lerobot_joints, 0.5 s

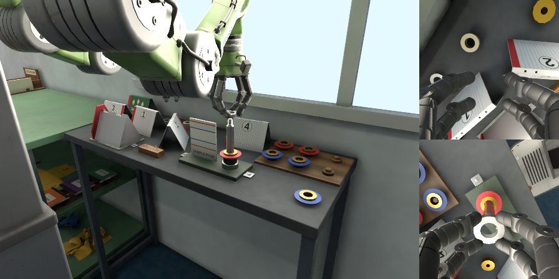R joints -21 -31 80 66 116 153 -17, 414 -70 170, 0 0 -100, -90 44 0, 16, tips 18 -16 146, 18 16 147, -18 15 147, -18 -16 146. L joints 11 0 53 58 57 -144 87, 527 281 136, 0 0 -100, -76 -65 0, 34, tips 18 25 147, 18 -25 146, -18 -25 146, -18 25 146. Torso joints 816. Base. Camera -160 -495 384, 70 61 -38, 65 -76 -3
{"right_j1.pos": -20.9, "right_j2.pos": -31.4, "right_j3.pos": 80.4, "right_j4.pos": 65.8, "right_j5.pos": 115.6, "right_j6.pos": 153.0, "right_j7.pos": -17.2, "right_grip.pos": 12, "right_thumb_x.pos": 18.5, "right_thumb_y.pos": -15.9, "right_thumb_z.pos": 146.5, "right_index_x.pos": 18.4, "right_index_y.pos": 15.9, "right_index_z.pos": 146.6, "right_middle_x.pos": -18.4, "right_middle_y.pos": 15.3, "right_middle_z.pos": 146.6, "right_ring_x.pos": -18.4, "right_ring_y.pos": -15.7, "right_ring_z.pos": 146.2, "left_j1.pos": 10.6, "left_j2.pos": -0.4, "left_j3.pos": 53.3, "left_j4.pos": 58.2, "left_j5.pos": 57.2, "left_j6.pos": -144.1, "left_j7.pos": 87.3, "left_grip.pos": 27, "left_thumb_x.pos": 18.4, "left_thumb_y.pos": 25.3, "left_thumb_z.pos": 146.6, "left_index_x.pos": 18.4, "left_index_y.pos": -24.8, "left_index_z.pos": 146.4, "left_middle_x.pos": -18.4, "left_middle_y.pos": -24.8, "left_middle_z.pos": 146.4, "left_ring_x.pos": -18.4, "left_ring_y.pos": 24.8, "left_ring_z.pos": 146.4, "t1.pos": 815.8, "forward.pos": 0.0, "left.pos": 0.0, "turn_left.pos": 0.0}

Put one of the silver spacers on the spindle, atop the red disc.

{"right_j1.pos": -20.9, "right_j2.pos": -28.9, "right_j3.pos": 70.7, "right_j4.pos": 69.1, "right_j5.pos": 123.1, "right_j6.pos": 143.9, "right_j7.pos": -9.7, "right_grip.pos": 1, "right_thumb_x.pos": 18.3, "right_thumb_y.pos": -10.9, "right_thumb_z.pos": 144.9, "right_index_x.pos": 18.4, "right_index_y.pos": 9.1, "right_index_z.pos": 144.6, "right_middle_x.pos": -18.4, "right_middle_y.pos": 8.6, "right_middle_z.pos": 144.5, "right_ring_x.pos": -18.4, "right_ring_y.pos": -9.6, "right_ring_z.pos": 144.4, "left_j1.pos": 10.6, "left_j2.pos": -0.4, "left_j3.pos": 53.3, "left_j4.pos": 58.2, "left_j5.pos": 57.2, "left_j6.pos": -144.0, "left_j7.pos": 87.3, "left_grip.pos": 27, "left_thumb_x.pos": 18.4, "left_thumb_y.pos": 25.3, "left_thumb_z.pos": 146.7, "left_index_x.pos": 18.4, "left_index_y.pos": -24.9, "left_index_z.pos": 146.9, "left_middle_x.pos": -18.4, "left_middle_y.pos": -24.9, "left_middle_z.pos": 146.9, "left_ring_x.pos": -18.4, "left_ring_y.pos": 24.9, "left_ring_z.pos": 146.9, "t1.pos": 815.9, "forward.pos": 0.2, "left.pos": 0.0, "turn_left.pos": 0.0}
